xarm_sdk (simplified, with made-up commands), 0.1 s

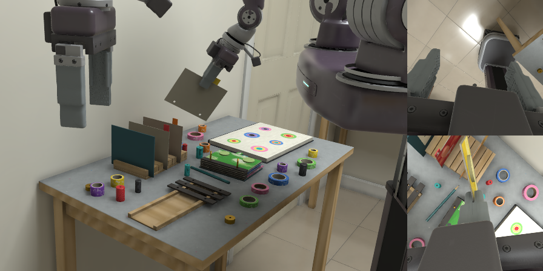R 365 -372 252, 50 -6 -86, 25 -94 21, 1. L 466 339 361, 0 0 -100, 0 -100 0, 94. Base. Camera 284 873 515, 6 -95 -32, -99 -8 6
right.set_servo_cartesian([365.3, -371.6, 252.4, 166.0, -27.1, 21.6])
right.set_gripper_position(5)
left.set_servo_cartesian([466.0, 338.8, 360.8, 179.9, 0.1, 0.0])
left.set_gripper_position(850)
base.move(0.0, 0.0, 0.0)

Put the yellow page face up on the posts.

right.set_servo_cartesian([351.1, -379.2, 238.0, 161.8, -31.2, 33.1])
right.set_gripper_position(0)
left.set_servo_cartesian([465.7, 338.6, 361.0, 180.0, 0.1, 0.0])
